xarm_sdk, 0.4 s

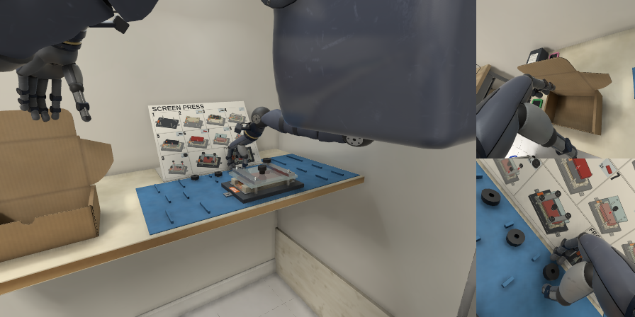R 665 -109 21, 0 0 -100, 94 35 0, 42, tips 15 18 124, 23 75 126, 6 75 125, -10 40 66, -21 39 60. L 463 375 267, 0 0 -100, -81 -58 0, 96, tips 15 12 123, 21 -106 124, 4 -106 125, -13 -107 122, -28 -104 102. Camera -116 297 301, 85 -45 -27, -47 -88 -3
right.set_servo_cartesian([665.3, -109.0, 20.7, -179.9, 0.0, 110.3])
right.set_gripper_position(372)
right.move_thumb(15.0, 18.2, 124.3)
right.move_index(23.3, 75.2, 125.7)
right.move_middle(6.3, 75.4, 125.3)
right.move_ring(-9.6, 40.4, 66.3)
right.move_little(-21.1, 38.6, 59.6)
left.set_servo_cartesian([463.3, 374.5, 267.3, -179.9, -0.1, -54.3])
left.set_gripper_position(850)
left.move_thumb(15.0, 12.0, 123.1)
left.move_index(21.1, -105.6, 124.2)
left.move_middle(4.0, -106.2, 125.3)
left.move_ring(-12.6, -106.9, 121.5)
left.move_little(-28.1, -104.4, 102.2)

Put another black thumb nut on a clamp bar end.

right.set_servo_cartesian([665.5, -108.0, 16.2, -180.0, 0.1, 110.3])
right.set_gripper_position(356)
right.move_thumb(15.1, 20.6, 124.3)
right.move_index(23.3, 72.7, 125.7)
right.move_middle(6.3, 73.4, 125.3)
right.move_ring(-9.6, 40.5, 65.6)
right.move_little(-20.9, 39.0, 59.3)
left.set_servo_cartesian([463.3, 374.8, 267.3, -179.9, -0.1, -54.3])
